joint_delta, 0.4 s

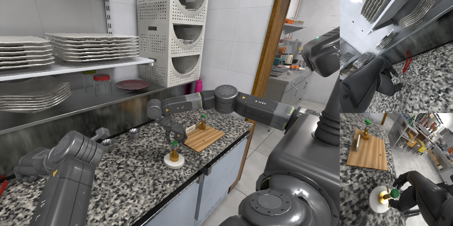R joints 96 -2 -111 48 -78 114 -10, 515 -78 961, 0 0 -100, -55 -83 0, 36, tips 15 21 124, 24 71 125, 6 72 125, -10 42 58, -22 41 52. L joints 64 79 -49 116 42 -74 60, 499 451 1097, 31 15 -94, -85 -39 -34, 9, tips 15 -29 124, 15 -64 125, 6 -44 74, -10 -40 66, -21 -39 60. Torso joints 314. Base. Camera 26 468 1471, 63 -64 -43, -70 -71 4

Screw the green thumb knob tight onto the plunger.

R500500500500500500500511t500496500i500507500m500506500r500499508l501499506 L500500500500500500500501t500500500i500499501m500500500r500500500l500500500 B500500500
